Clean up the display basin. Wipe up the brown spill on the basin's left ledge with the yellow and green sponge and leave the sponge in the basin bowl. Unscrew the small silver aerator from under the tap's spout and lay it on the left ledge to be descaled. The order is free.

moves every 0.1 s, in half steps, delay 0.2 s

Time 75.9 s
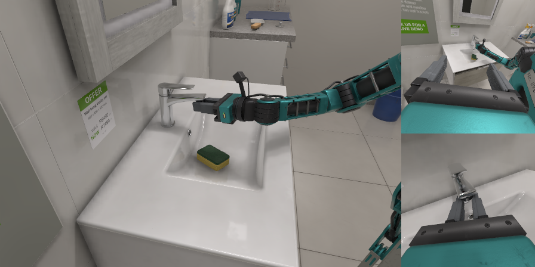C535 R498596425416518551552500585022e612591426 L604523281429526566568499573094e654578222

R502500500502508500500
R502500500502508500500
R502500500500508500500
R502500500500508500500
R502500500500508500500
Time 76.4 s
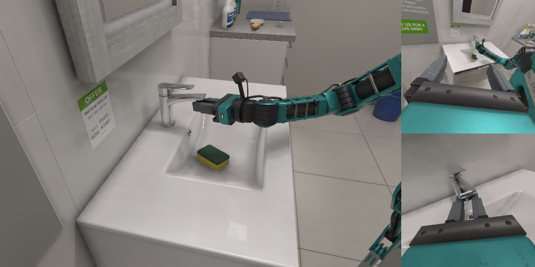C535 R498596425419518556556500583022e610592424 L604523281429526566568499573094e654578222

R502498500500508500500
R502498500500508500500
R502498500500508500500
R502498500502508500500
R502498500502508500500
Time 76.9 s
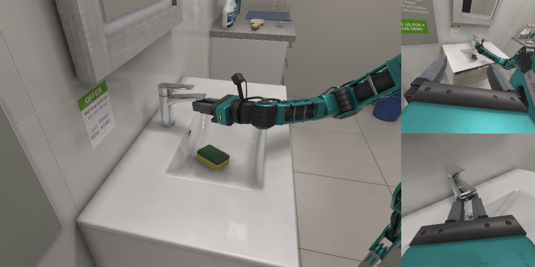C535 R498596425422518560561500579022e609593422 L604523281429526566568499573094e654578222

R502498500500508500500
R502498500500508500500
R502498500500508500500
R502500500500508500500
R502500500502508500500
